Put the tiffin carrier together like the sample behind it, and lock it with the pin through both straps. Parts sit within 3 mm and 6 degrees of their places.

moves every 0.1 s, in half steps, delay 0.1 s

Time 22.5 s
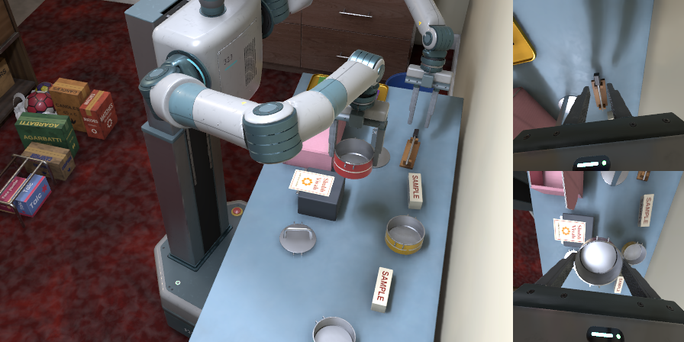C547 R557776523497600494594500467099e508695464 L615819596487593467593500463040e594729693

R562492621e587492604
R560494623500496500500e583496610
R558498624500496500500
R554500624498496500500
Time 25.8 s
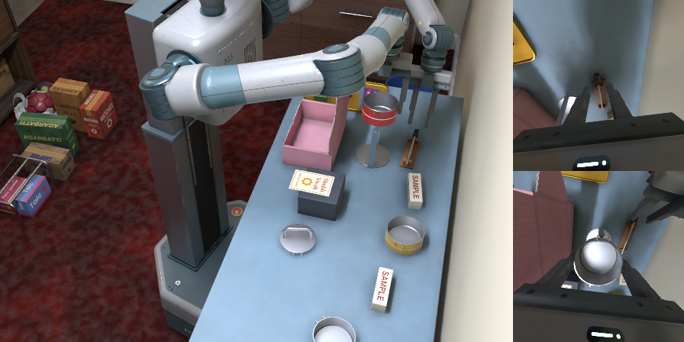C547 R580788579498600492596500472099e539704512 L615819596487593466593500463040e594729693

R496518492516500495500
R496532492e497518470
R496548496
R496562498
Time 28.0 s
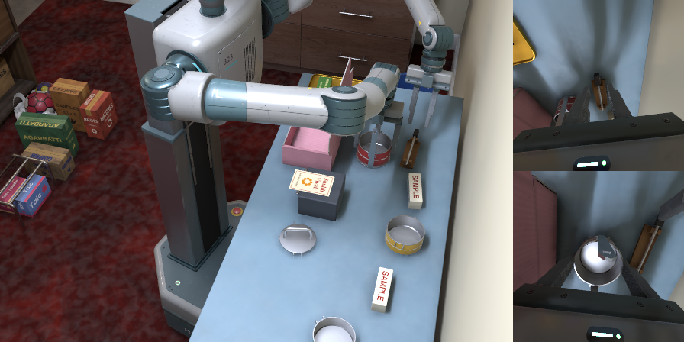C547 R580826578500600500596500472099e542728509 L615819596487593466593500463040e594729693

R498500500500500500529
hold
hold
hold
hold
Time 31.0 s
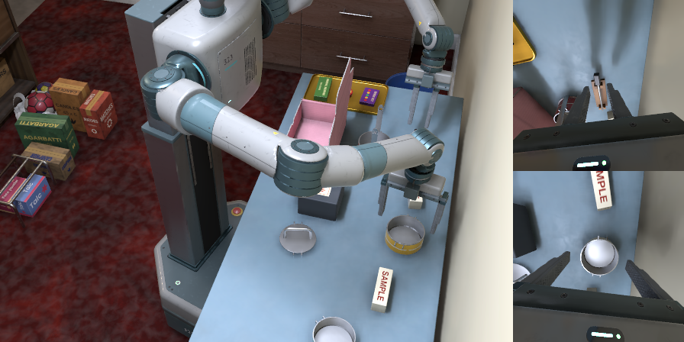C547 R589816497500600500588500453128e515726462 L615819596487593466593500463040e594729693

R498502498500500500500
hold
hold
hold
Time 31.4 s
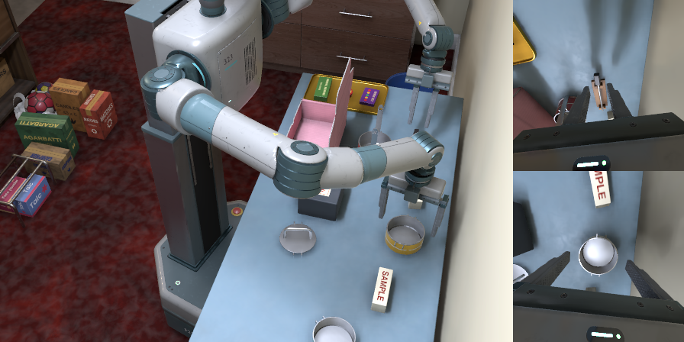C547 R589817496500600500588500453128e515726462 L615819596487593466593500463040e594729693

R498514500
R498530500
R498550500e506522506
R498558500
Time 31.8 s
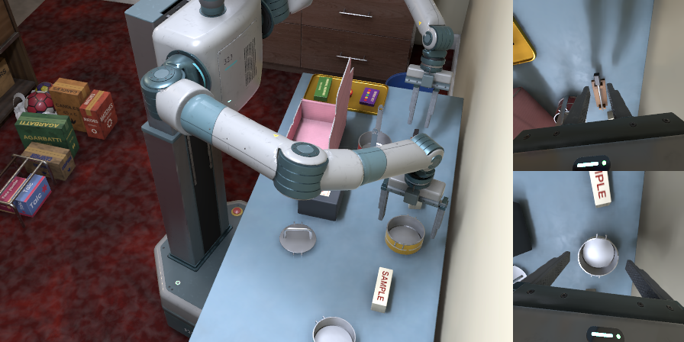C547 R589821496500600500588500453128e516728462 L615819596487593466593500463040e594729693

R498552500500498498500
R496540500
R498524500
hold
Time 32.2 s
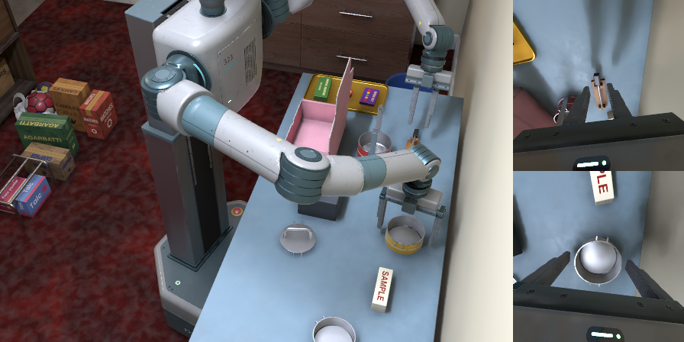C547 R589828496500600500589500454128e516732463 L615819596487593466593500463040e594729693

hold
hold
hold
R496500500500500500460
R496500500500500500460
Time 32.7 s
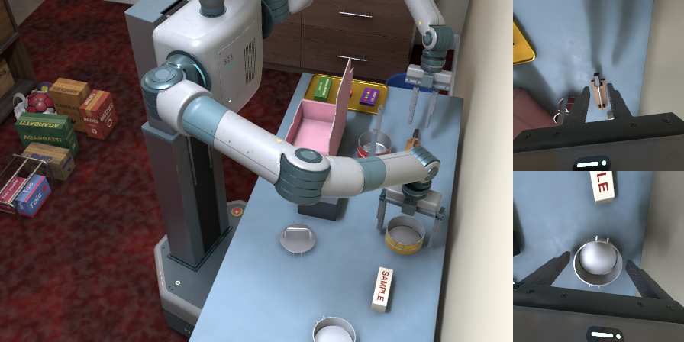C547 R589828496500600500589500454127e516732463 L615819596487593466593500463040e594729693

R498500500500500500460
R498500500500500500490
R498490500502500500490
R498470500500500500490
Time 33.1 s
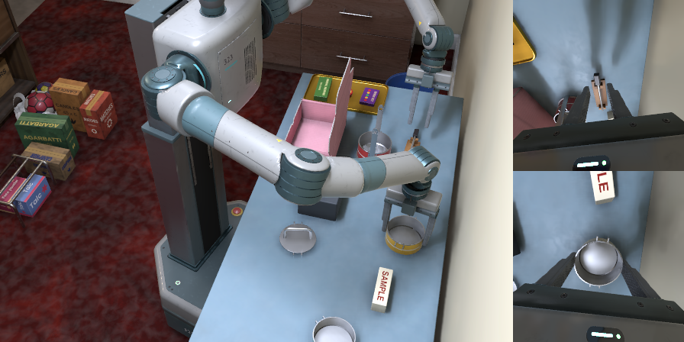C547 R589828497500600500589500454099e516732463 L615819596487593466593500463040e594729693

R498438500
R496406504498498500500
R497384512498496500500
R493374524498494502500
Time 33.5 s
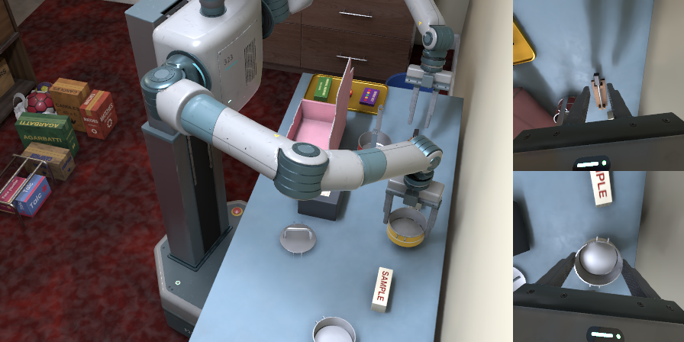C547 R589815497500600499589499455099e515724462 L615819596487593466593500463040e594729693

R492376540498494502500
R491382560498494502500
R489394577498494502500e516428537
R488406593496494502500
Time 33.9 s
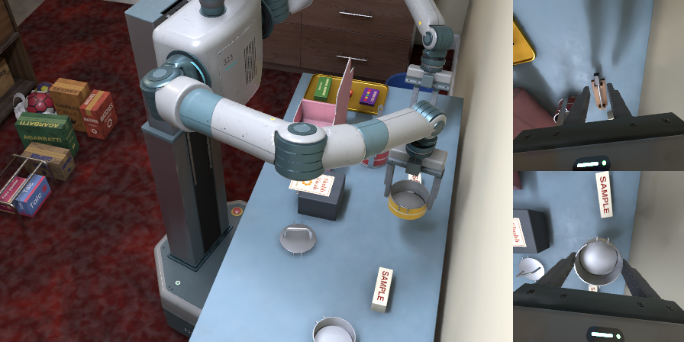C547 R588795506499600498591500458099e516712466 L615819596487593466593500463040e594729693

R485422605496492502500
R483436615496492502500
R483448621498492502500
R482458627498492502500
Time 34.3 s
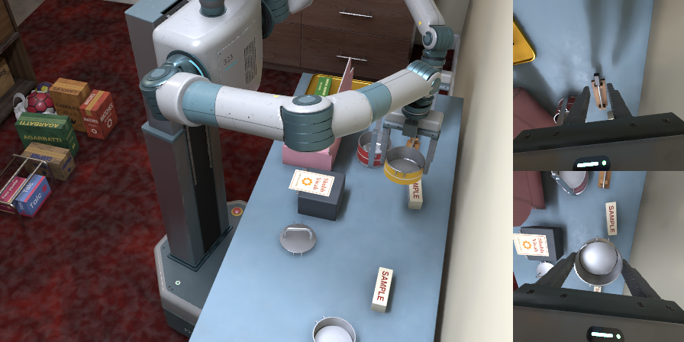C547 R586783524498600495593500462099e521703475 L615819596487593466593500463040e594729693

R482466629498492500500
R482474631496492500500
R482480631496494500500
R482484633498494502500e540478596
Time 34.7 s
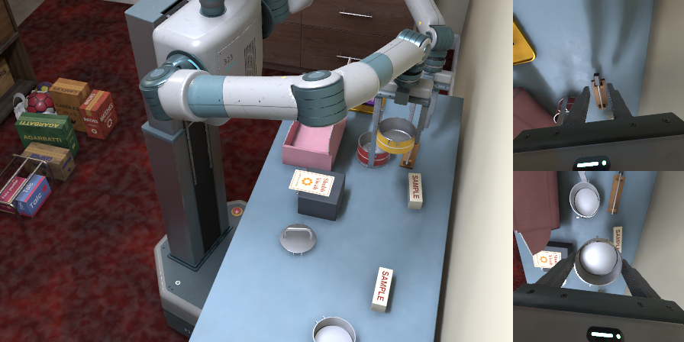C547 R584778546498600493594500466099e528698489 L615819596487593466593500463040e594729693

R482490633498494502500
R482498633498494500500
R484512623498494500500
R485530607498494500500
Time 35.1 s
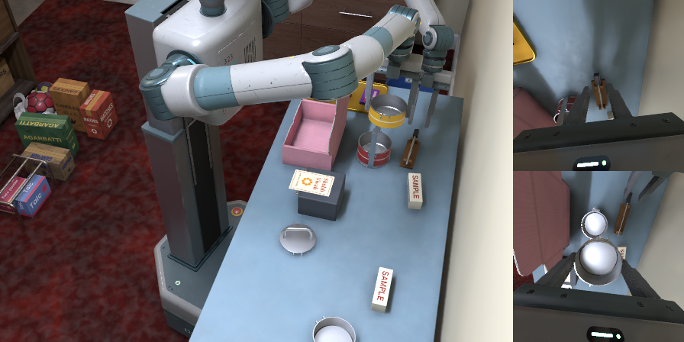C547 R581777568497600491595500469099e534696506 L615819596487593466593500463040e594729693

R487542577
R492544544
R495534518
R496520504
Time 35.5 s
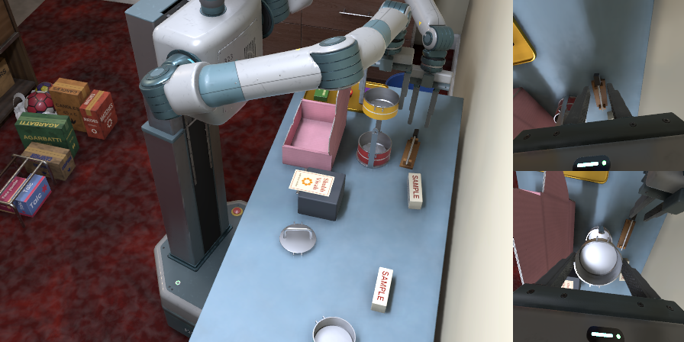C547 R580784578497600490596500471099e538700514 L615819596487593466593500463040e594729693

R496510500
hold
hold
hold
R498508496500498500500
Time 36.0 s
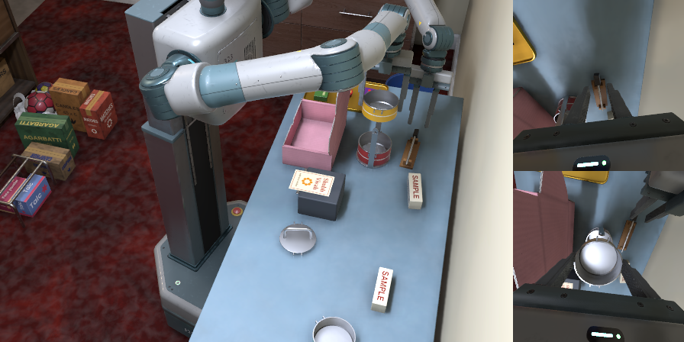C547 R580785579497600491596500471099e538701514 L615819596487593466593500463040e594729693

R498516496498496498500
R498522496
R496520498
R498516502500500500500
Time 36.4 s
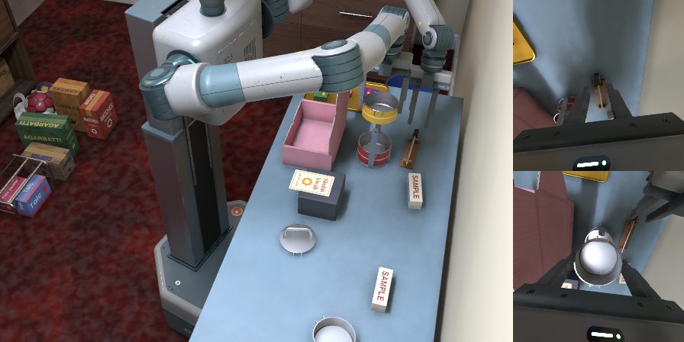C547 R580787578498599490596499473099e538702514 L615819596487593466593500463040e594729693

R498510506502500500500
R498510506506500498500
R498512502510500496500
R496516496514500495500
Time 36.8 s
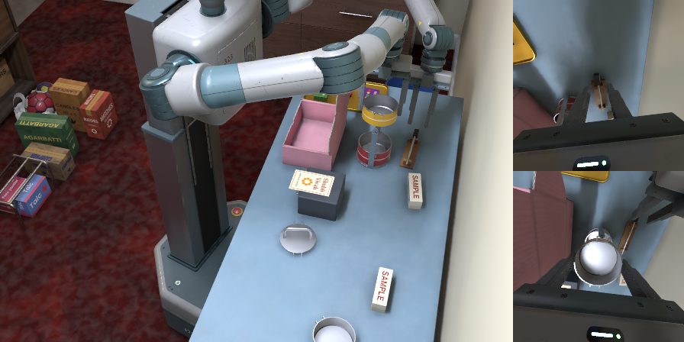C547 R580790579498600491596499473099e539703513 L615819596487593466593500463040e594729693

R496520494516500495500
R496532494
R496546496
R496562498
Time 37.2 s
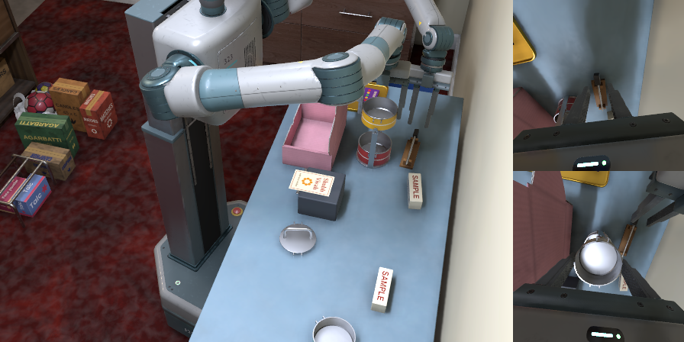C547 R580794578501600499596499473099e538707508 L615819596487593466593500463040e594729693

R498570500
R498574500
R498572500
R496562498
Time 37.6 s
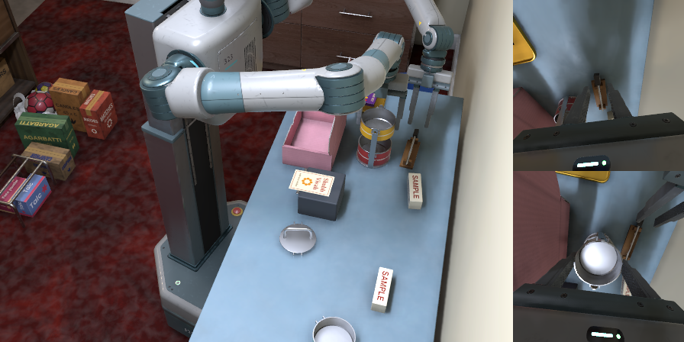C547 R580805578500600499596499473099e540715508 L615819596487593466593500463040e594729693

R496550500
R496538498500500500500e504518506
R498530500
hold
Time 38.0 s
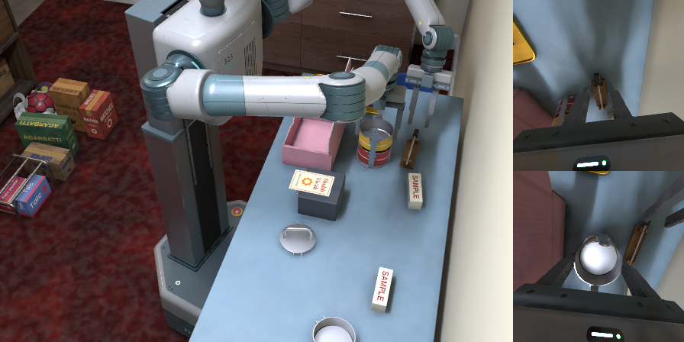C547 R580814578500600499596499473099e541719509 L615819596487593466593500463040e594729693

hold
R498504498
hold
hold
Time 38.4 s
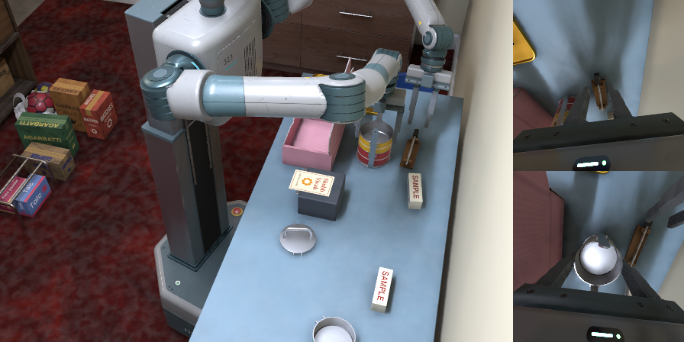C547 R580815578500600500596500473099e541719509 L615819596487593466593500463040e594729693

R498500500500500500500
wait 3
R498500498500500500529
hold
hold
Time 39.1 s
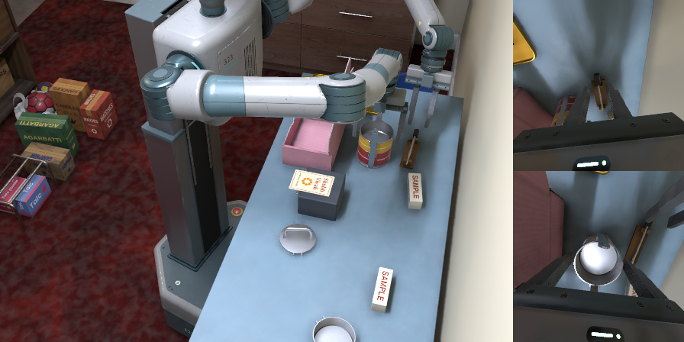C547 R580815578500600500596500473128e541719509 L615819596487593466593500463040e594729693

R496502500
R496494500
R496476500
R498446496498502498500
R502414490498508498500
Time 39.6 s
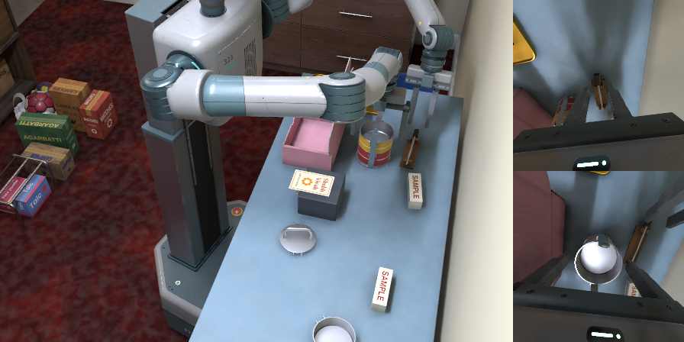C547 R580811578500600499596500472128e540717508 L615819596487593466593500463040e594729693

R503400472500518500500
R505412436500528500500
R501438400500538500500
R496468374500544500500
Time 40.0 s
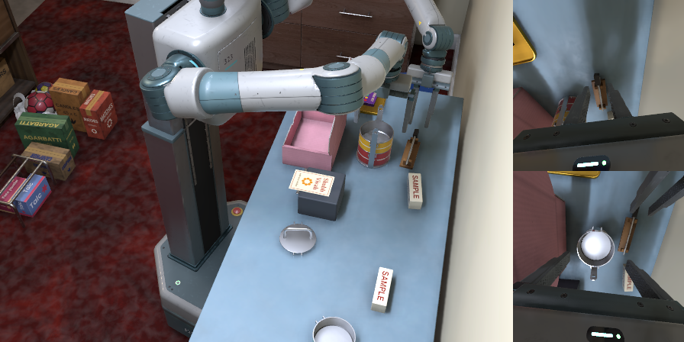C547 R581796570501600499591499459128e536707501 L615819596487593466593500463040e594729693

R490488362500548500500
R482500361500550500500e445482400
R478506361500552500500
R474510361500552500500
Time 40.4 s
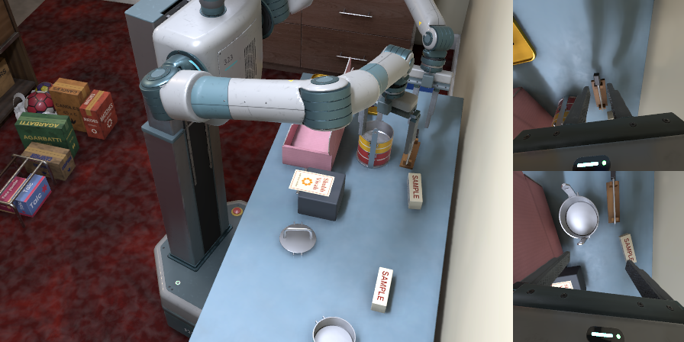C547 R579795547500600499576499435128e527704484 L615819596487593466593500463040e594729693

R472514363500554500500
R470516363500556502500
R468516363500558502500
R466516363500558500500e428500421
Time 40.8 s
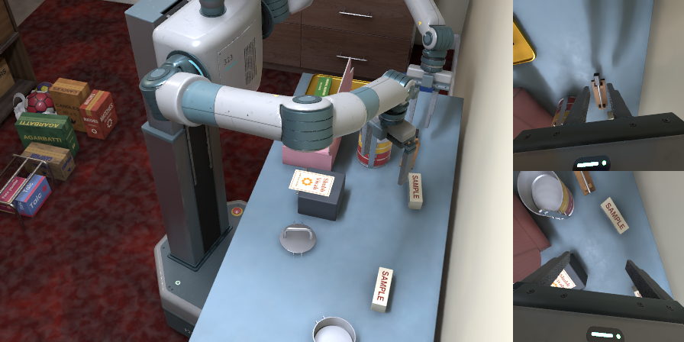C547 R575797524500600500551500414128e516704468 L615819596487593466593500463040e594729693

R464518363498560500500e427498427
R462518366498560500500e425500431
R460520366500560500500e423504433
R458520366500560500500e423508437
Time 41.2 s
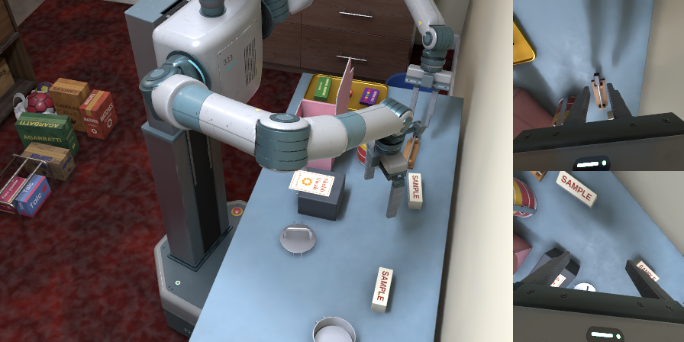C547 R569800501500600500519500402128e503705456 L615819596487593466593500463040e594730693

R458520366500560500500
R456520368498560500500
R456520368498560500500
R454522368498560500500
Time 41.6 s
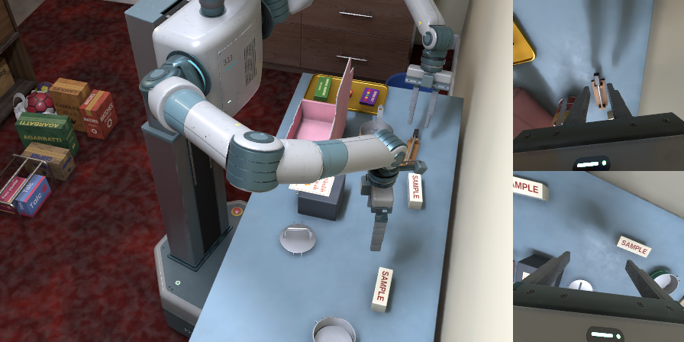C547 R562803478500600500483500401128e489707446 L615819596487593466593500463040e594730693

R452522370500558500500
R448524370500556500500e430514463
R446524372500554500500
R446524372498554500500
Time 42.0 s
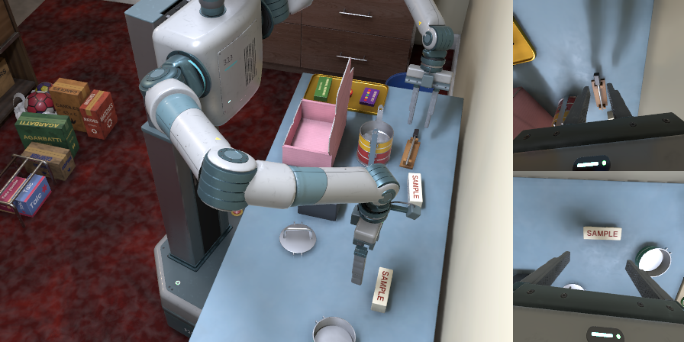C547 R554807456499600501452500412128e477709439 L615819596487593466593500463040e594729693

R444524374498552500500
R440526377498550500500e431544469
R437530381500546500500
R433534387500544500500
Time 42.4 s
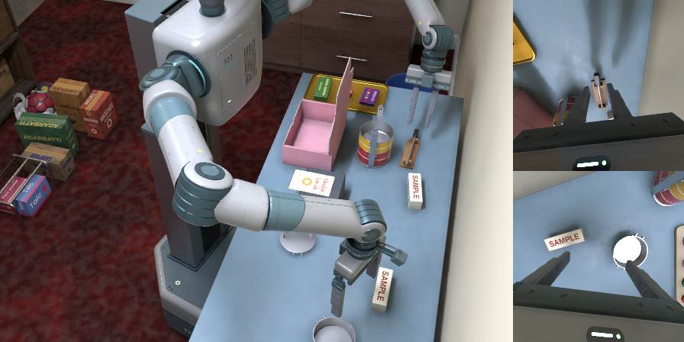C547 R545811435499600501428500430128e465715434 L615819596487593466593500463040e594729693

R438534403498538500500 L498500500
R447536432498528500500
R464532462498518500500
R479522483
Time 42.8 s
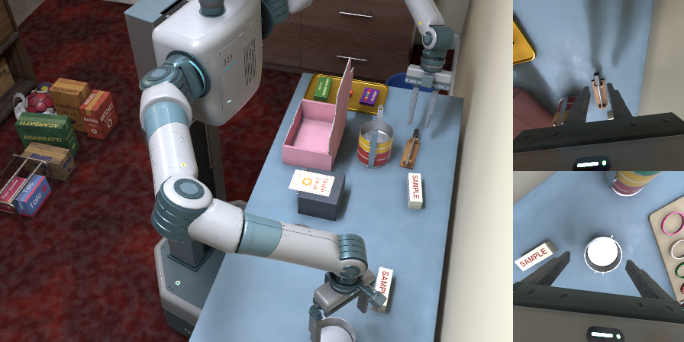C547 R536817422499600501417500445128e457720432 L615819596487593466593500463040e594729693

hold
R496502500500502500500
hold
hold
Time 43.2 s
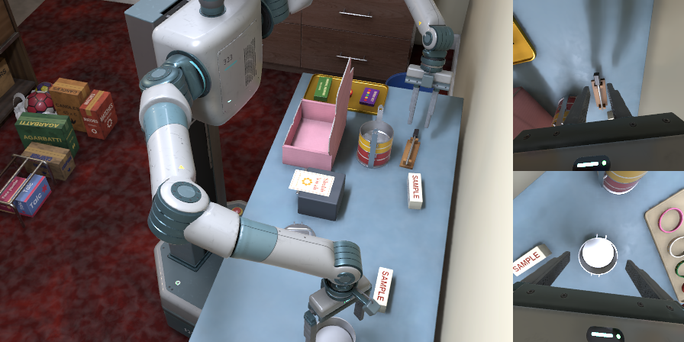C547 R535818421499600501415500447128e456721431 L615819596487593466593500463040e594729693

hold
R500500500
R500506500
R500520500
R498538502
R498554502498500500500
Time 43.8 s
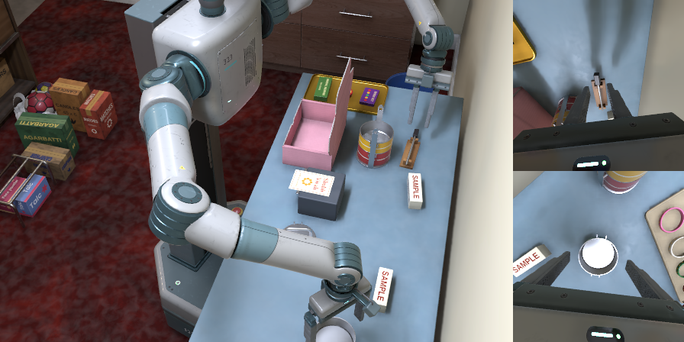C547 R535821421499600501415500447128e457722431 L615819596487593466593500463040e594729693

R498558502
R500550500
R500536500
R500520502
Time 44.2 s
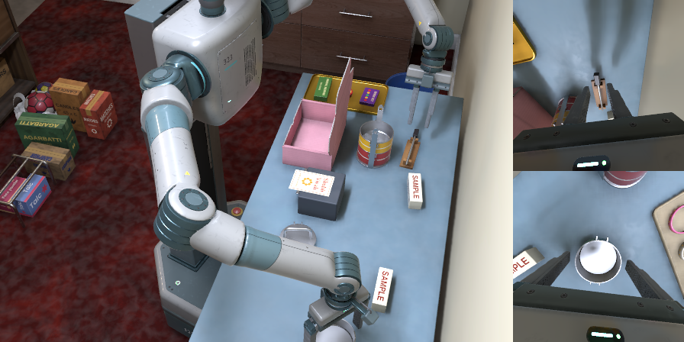C547 R535829421499600500415499447128e459726431 L615819596487593467593500463040e594729693

hold
hold
hold
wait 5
R498500502500500498460
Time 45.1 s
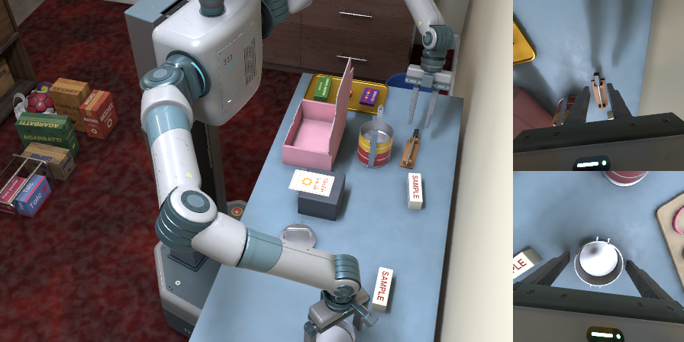C547 R535830421499600500415499447128e459727431 L615819596487593466593500463040e594729693

R498500502500500498460
R500502502500500500460
R500502500500500500490
R500494500500498500490e504490502
